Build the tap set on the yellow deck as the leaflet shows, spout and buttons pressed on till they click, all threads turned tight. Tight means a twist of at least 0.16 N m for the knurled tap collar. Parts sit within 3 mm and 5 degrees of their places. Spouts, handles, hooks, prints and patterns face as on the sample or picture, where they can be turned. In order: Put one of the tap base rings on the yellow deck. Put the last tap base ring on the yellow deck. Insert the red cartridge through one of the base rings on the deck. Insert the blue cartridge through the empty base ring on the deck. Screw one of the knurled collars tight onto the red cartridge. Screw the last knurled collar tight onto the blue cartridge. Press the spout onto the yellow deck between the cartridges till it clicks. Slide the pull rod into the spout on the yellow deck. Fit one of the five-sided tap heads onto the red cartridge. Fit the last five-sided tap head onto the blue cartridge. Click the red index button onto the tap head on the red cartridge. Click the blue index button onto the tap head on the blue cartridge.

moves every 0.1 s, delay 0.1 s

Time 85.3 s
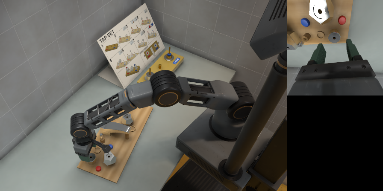C549 R446755392500600499476499403060e522668406

hold
hold
hold
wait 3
R501505500
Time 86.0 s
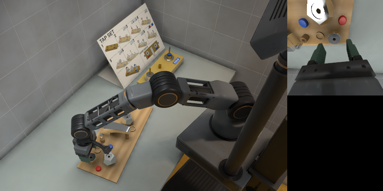C549 R446756393500600499475499403060e522669407

R502512501501500500500
R502521501
R501527501
R500522501
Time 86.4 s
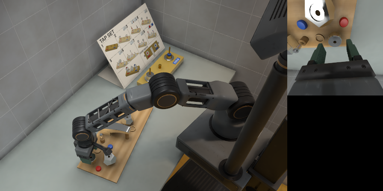C549 R446761393500600500475500403060e521671406

R500513501
R500505500
R501502500
hold
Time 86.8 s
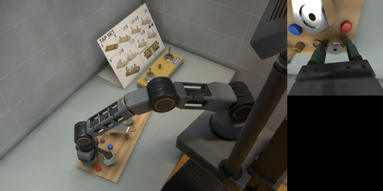C549 R446768393500600500475500403060e519675406

hold
R500500500500500499460
R500500500500500499460
R500500500500500500460
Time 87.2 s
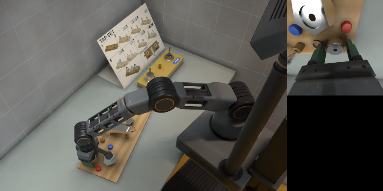C549 R447768393500600500475500403060e519675406

R500499500500500501460
R500500500500500500460
R500500500500500500490
R500500500500500500490
